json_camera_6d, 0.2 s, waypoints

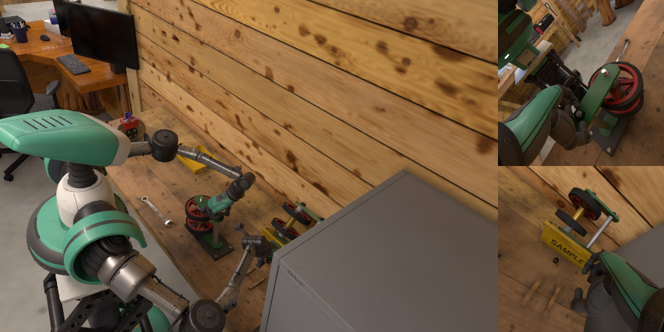R 68 354 1338, -10 78 61, 76 -33 55, 17, tips 17 25 107, 17 69 108, 6 44 74, -10 40 66, -21 39 60. L -128 200 1426, -8 77 63, 98 -5 18, 15, tips 16 -26 106, 17 -67 107, 6 -44 67, -10 -41 59, -22 -41 53. Base. Camera 1218, 7 -78 -62
{"right": {"position": [0.068, 0.354, 1.338], "rotation": [-0.637, -0.525, 0.565, 0.765, -0.334, 0.551], "gripper": 0.017, "thumb": [0.017, 0.025, 0.107], "index": [0.017, 0.069, 0.108], "middle": [0.006, 0.044, 0.074], "ring": [-0.010, 0.040, 0.066], "little": [-0.021, 0.039, 0.060]}, "left": {"position": [-0.128, 0.200, 1.426], "rotation": [-0.172, -0.631, 0.756, 0.982, -0.049, 0.182], "gripper": 0.015, "thumb": [0.016, -0.026, 0.106], "index": [0.017, -0.067, 0.107], "middle": [0.006, -0.044, 0.067], "ring": [-0.010, -0.041, 0.059], "little": [-0.022, -0.041, 0.053]}, "base": [0.000, 0.000, 0.000]}

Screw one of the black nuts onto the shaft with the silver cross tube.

{"right": {"position": [0.068, 0.354, 1.338], "rotation": [-0.637, -0.524, 0.565, 0.765, -0.334, 0.551], "gripper": 0.017, "thumb": [0.017, 0.024, 0.107], "index": [0.017, 0.070, 0.108], "middle": [0.007, 0.044, 0.074], "ring": [-0.010, 0.040, 0.066], "little": [-0.021, 0.039, 0.060]}, "left": {"position": [-0.127, 0.200, 1.426], "rotation": [-0.482, -0.581, 0.655, 0.872, -0.248, 0.422], "gripper": 0.015, "thumb": [0.016, -0.026, 0.106], "index": [0.017, -0.068, 0.107], "middle": [0.006, -0.044, 0.072], "ring": [-0.010, -0.040, 0.064], "little": [-0.021, -0.039, 0.057]}, "base": [0.000, 0.000, 0.000]}
